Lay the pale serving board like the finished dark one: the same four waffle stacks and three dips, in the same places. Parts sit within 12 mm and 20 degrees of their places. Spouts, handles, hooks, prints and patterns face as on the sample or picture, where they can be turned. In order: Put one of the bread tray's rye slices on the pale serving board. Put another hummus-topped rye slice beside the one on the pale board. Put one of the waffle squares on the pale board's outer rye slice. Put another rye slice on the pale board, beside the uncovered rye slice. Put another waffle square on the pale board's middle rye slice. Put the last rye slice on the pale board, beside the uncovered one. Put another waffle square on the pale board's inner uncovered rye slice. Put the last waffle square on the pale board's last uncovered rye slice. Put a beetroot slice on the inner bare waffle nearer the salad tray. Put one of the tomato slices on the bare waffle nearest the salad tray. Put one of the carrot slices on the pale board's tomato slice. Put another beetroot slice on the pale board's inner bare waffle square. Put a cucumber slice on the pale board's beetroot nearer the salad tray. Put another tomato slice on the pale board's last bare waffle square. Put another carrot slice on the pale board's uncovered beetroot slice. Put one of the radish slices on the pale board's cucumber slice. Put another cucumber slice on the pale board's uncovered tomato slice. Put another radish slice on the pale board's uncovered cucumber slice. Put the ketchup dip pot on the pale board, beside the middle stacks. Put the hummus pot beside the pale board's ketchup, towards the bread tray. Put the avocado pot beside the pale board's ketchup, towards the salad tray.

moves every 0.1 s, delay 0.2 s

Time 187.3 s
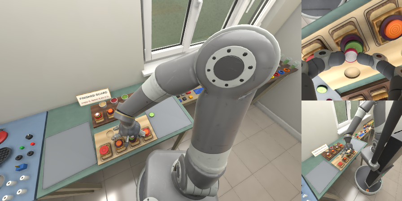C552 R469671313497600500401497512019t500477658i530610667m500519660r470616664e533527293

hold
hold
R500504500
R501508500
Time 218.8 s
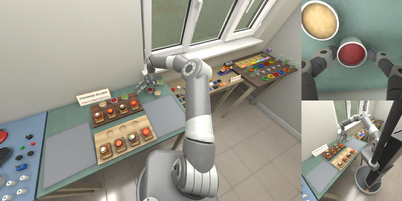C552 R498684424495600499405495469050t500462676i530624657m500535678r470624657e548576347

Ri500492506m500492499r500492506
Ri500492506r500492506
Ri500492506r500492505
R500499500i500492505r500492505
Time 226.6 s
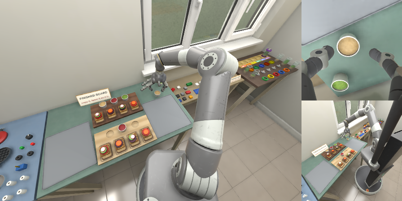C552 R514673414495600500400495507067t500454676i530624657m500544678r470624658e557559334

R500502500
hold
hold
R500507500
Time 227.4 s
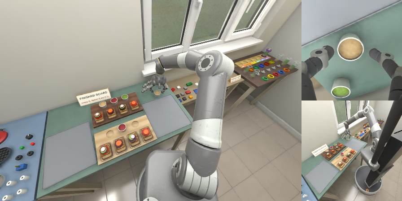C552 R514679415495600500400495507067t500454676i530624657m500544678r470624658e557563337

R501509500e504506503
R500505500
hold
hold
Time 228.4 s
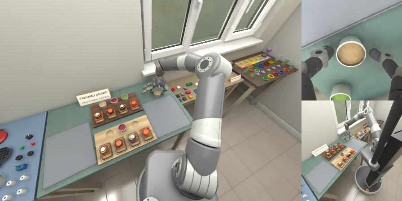C552 R514684415495600500400495507065t500455676i530624657m500543678r470624658e558566339

Rt500503499i500497503m500494498r500499501
Rt500503499i500493506m500492498r500495504
Rt500505499i500493506r500492506
Ri500492506r500492506
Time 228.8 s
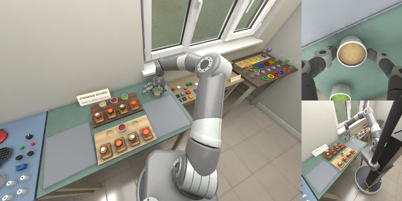C552 R514684415495600500400495507052t500461676i530624657m500536678r470624658e558566339

Ri500492506m500494499r500492506
Ri500492506r500492505
Ri500492505r500492505
R500499500i500493504r500493505
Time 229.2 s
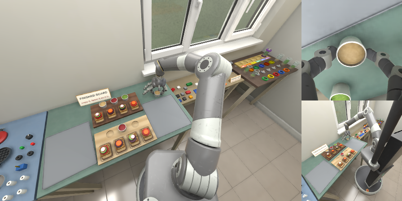C552 R514684415495600500400495507050t500462676i530615665m500535678r470615665e558566339

R500497500i500495503r500494504
R500494500i500495503r500495503
R500490499r500498501
R498482497r500498501
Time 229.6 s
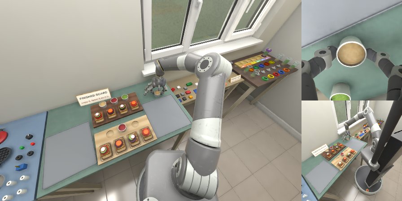C552 R514684415495600500400495507050t500462676i530606670m500535678r470606671e558566339

R494472493
R486466485500501500500
R477467475
R470473467
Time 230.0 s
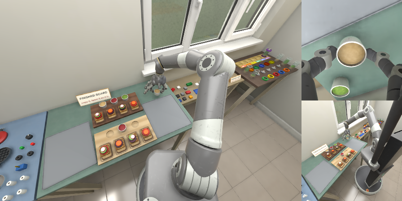C552 R513676414495600501400495507050t500462676i530603672m500535678r470603672e558561336

R466479463
R464485462
R464490461499501500500
R463493460e488487487
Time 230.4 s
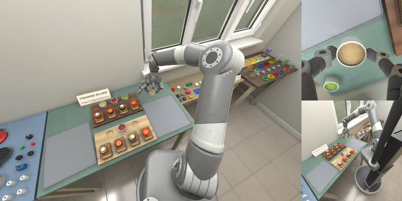C552 R498663399495600501400495508050t500462676i530603672m500535678r470603673e551547325

R463495460
R464497460
R463498460500501501500
R463499460
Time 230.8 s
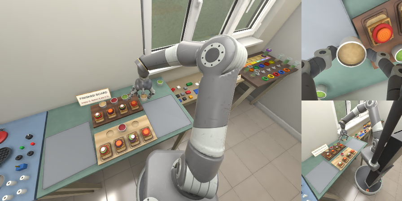C552 R482660381495600501400495509050t500462676i530603672m500535678r470603673e545541319

R464500460499501500500
R464500460
R463500461
R463500460
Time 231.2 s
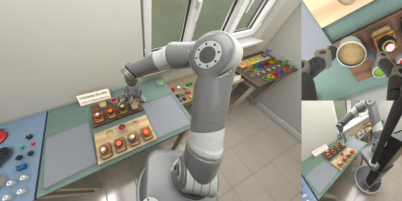C552 R466660364495600501401495511050t500462676i530603672m500535678r470603673e536538315

R463500460
R464502460500501500500
R463505460
R464509461e476506503
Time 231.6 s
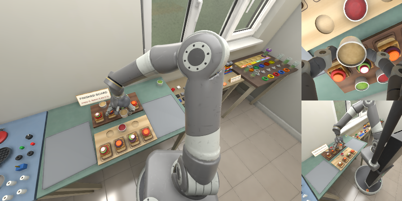C552 R451660349495600501401495511050t500462676i530603672m500535678r470603673e529537313

R465513462
R470519468
R477525475500500501500
R486524484
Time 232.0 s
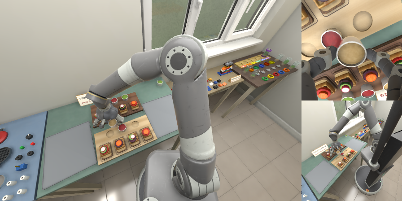C552 R433665329496600501401496512050t500462676i530603672m500535678r470603673e514541313

R494518493
R499510498
hold
hold
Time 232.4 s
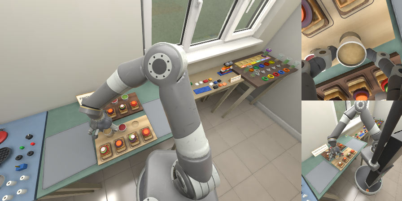C552 R428674324495600501401495512050t500462676i530603672m500535678r470603673e508544315

hold
R500500500
R500501500
R500506500i500501500m500495499r500501499
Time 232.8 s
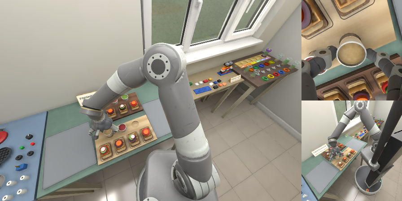C552 R428675324495600501401495512050t500462676i530603672m500535678r470603673e508544316

R500511500t500504499i500502499r500502499
R500512500i500503498m500496499r500503498
R500510500i500503498r500504498
R500505500i500503498r500503498
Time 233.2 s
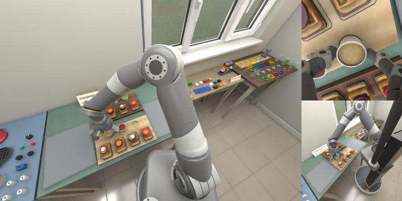C552 R428679324495600501401495512050t500462676i530605672m500535678r470604672e506546317

Rt500503500i500503498r500503498
Rr500502498
Ri500502499r500502499
Rt500502500m500497500
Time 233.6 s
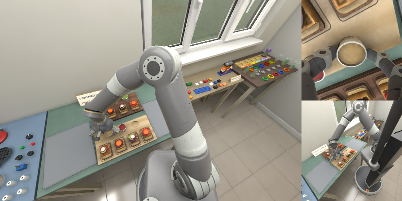C552 R428681324495600501401495512050t500462676i530608670m500535678r470607670e506547318

Rt500501500i500499500m500499500r500500501
Rt500499500m500501500r500498501
R500499500t500498500m500502500
Rt500496500m500503500
Rt500495500m500504500
Ri500501500m500504500r500502499
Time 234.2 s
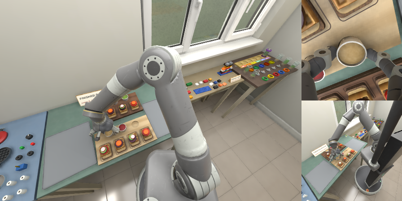C552 R428681324495600501401495512053t500461676i530607669m500537678r470607670e506547318

Ri500508495r500509494
R501499500t500497500i500510493m500504500r500513491
R501495500t500497500i500512491m500504500r500513490
R501489500i500510493r500510493
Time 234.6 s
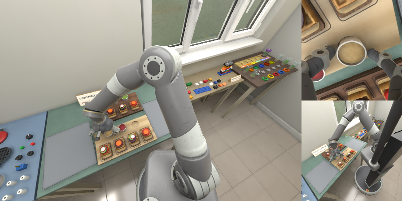C552 R428681324495600501401495512061t500457676i530609668m500541678r470609669e506547317

R503479505i500507495r500506495
R508472511500498500500i500504497
R517472523500496500500
R525476533500494500500i500501499r500501499
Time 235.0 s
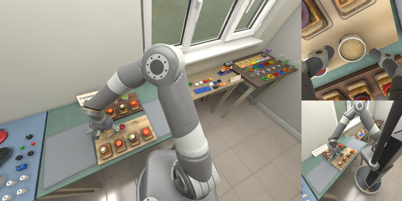C552 R428675325495600501401495512067t500454676i530623659m500544678r470623659e509544316

R529484539499494500500
R530490541499493500500
R531495543500493499500e525504512
R531497542500493499500
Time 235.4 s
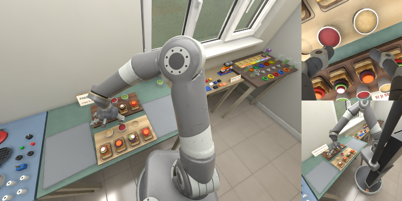C552 R440665340494600500400494502067t500454676i530624657m500544678r470624657e523540316

R531499542500493500500
R531500542500493500500
R531500543500493499500
R531501543500493499500
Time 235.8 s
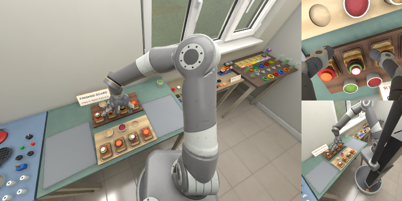C552 R452663356494600499400494492067t500454676i530624657m500544678r470624657e531542320

R531501542501493500500
R531500542501493500500
R531499542500493500500
R530500542500493500500
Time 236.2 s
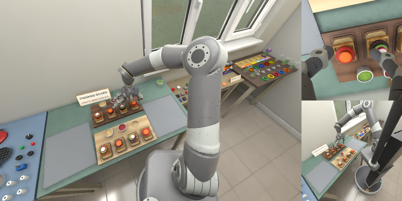C552 R466664375495600499402494481067t500454676i530624657m500544678r470624657e539546325

R531501542501493499500
R531500542501493499500e513517514
R530500542501493500500
R531500543500493500500
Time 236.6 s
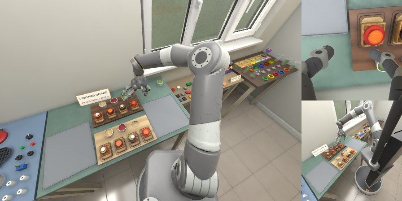C552 R480664393495600498405495470067t500454676i530624657m500544678r470624657e546552331

R531500542500492500500
R530500542501492500500
R530500542501493500500
R531501542501493499500
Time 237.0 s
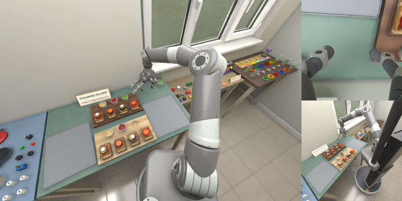C552 R495664414495600497410494458067t500454676i530624657m500544678r470624657e551563339

R530502542501493499500
R530504541501493500500
R528507538501494500500
R526510536501494499500
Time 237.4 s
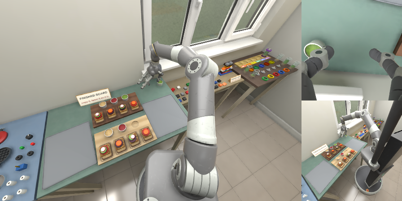C552 R507664430495600497414494449067t500454676i530624657m500544678r470624657e550572344

R521515531501495499500
R516521525501496500500
R512521516501497499500
R506516508
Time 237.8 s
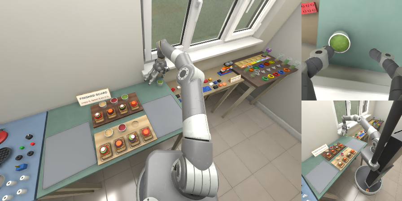C552 R519668445495600496419494442067t500454676i530624657m500544678r470624657e544589352

R502509503
R500503501
hold
hold
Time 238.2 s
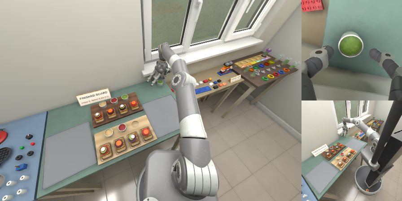C552 R522676450496600497421495439067t500454676i530624657m500544678r470624657e541599355

R500500500
R500506499
R500513499
R500515499
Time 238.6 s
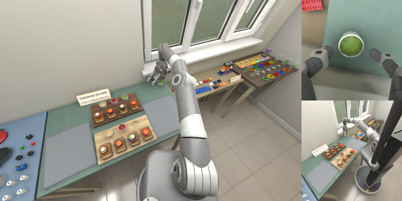C552 R522676450496600497421495439067t500454676i530624657m500544678r470624657e541599355

R500513499
R500510499
R500508500
R500505500
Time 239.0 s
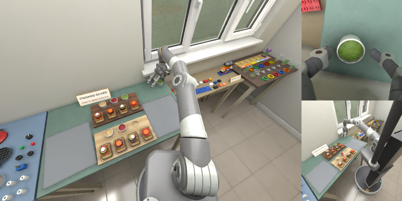C552 R522682449496600497421495439067t500454676i530624657m500544678r470624657e542601355

hold
hold
hold
Rt500504500m500496500
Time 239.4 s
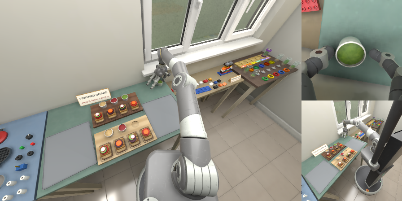C552 R522684449496600497421495440067t500454676i530624657m500544678r470624657e542601355

Rt500512500m500488500
Rt500512500m500488500
Rt500512500m500488500
Rt500502499i500499501m500497499r500499501
Rt500503499i500495505m500493498r500494505
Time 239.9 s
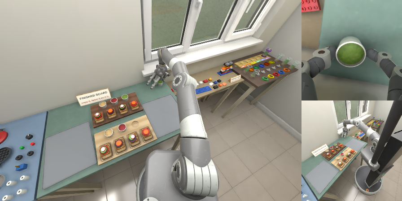C552 R522684449496600497421495439052t500461676i530624657m500536678r470624657e542601355

Ri500493506r500493506
Rt500506499i500492507m500491498r500492506
Ri500494505r500492506
Ri500496503r500492506
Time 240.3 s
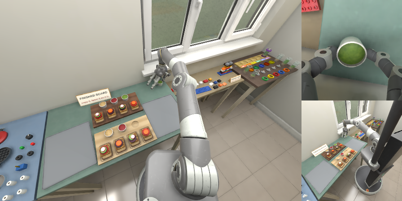C552 R522684449496600497421495439049t500462676i530618663m500535678r470619661e542601355

Rr500492505
Rr500492505
R500498500i500499501r500492505
R500496500
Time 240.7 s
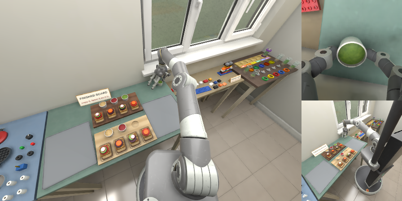C552 R522684449496600497421495439049t500463676i530613667m500535678r470610668e542601355

R500492500
R500487499
R498477495500501500500
R495469490499503500500e511475492
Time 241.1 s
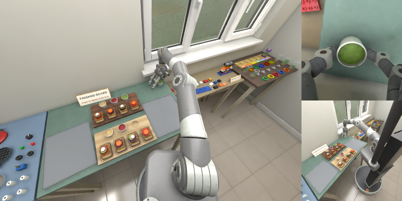C552 R522682449496600497421495439049t500463676i530612668m500535678r470604672e542601355

R491468481500505501500e517462489
R488473473500507501500e519455484
R485477465499508500500e518455480
R480480459499510500500e516456478
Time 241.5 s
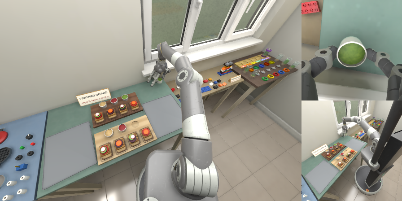C552 R519669443496600498417495444049t500463676i530611668m500535678r470603672e549583349

R478485454499511500500
R478490452499512500500
R478494451499512501500
R477496452499512501500
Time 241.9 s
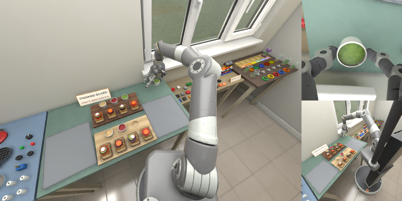C552 R511662428496600498410495456049t500463676i530611668m500535678r470603672e553569342

R477497452499512500500
R477499452499512500500e499475478
R478500451499512500500e498477479
R478499452499512501500
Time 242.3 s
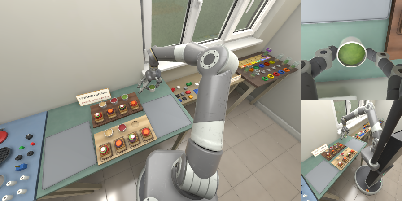C552 R501660407495600499404495473049t500463676i530611668m500535678r470603672e554554331

R477499452499512501500
R477499452499512500500
R477499452499512500500
R477499452500511500500
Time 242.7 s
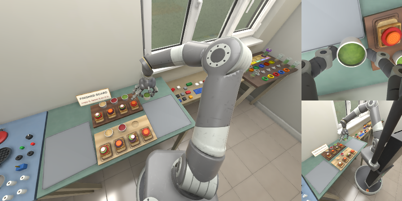C552 R490661383495600500400495494049t500463676i530611668m500535678r470603672e550541318

R478501452500511500500
R478503452499512500500
R478507453499512501500
R478512454499511501500
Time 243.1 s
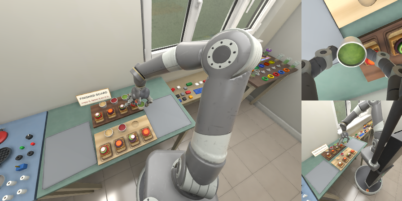C552 R479661362495600501401495512049t500463676i530611668m500535678r470603672e543534308

R482519462499509500500
R488527475499506500500e488506510
R494526487500504500500e492509514
R498519495e495507511
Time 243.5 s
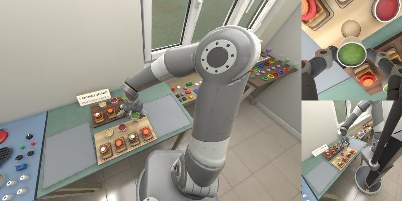C552 R471666345495600502404495526049t500463676i530611668m500535678r470603672e537532305

R500510498500500501500e497504507
hold
R501500501
hold
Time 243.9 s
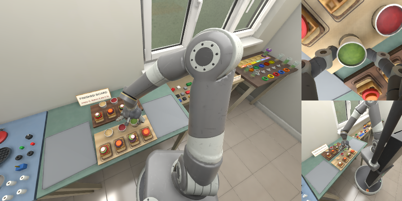C552 R470675341495600502405495530049t500463676i530611668m500535678r470603672e534535310

hold
R500506500i500501499m500493499
R501512500t500505499i500502498r500501499
R501513500m500494499r500502499
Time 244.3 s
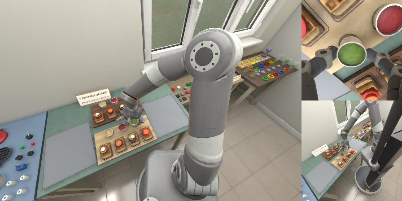C552 R470675342495600502405495530049t500463676i530611668m500535678r470603672e534535310

R500509500i500505497r500503498
R500505500r500504498
Rt500504499i500506495r500503498
Rr500503498
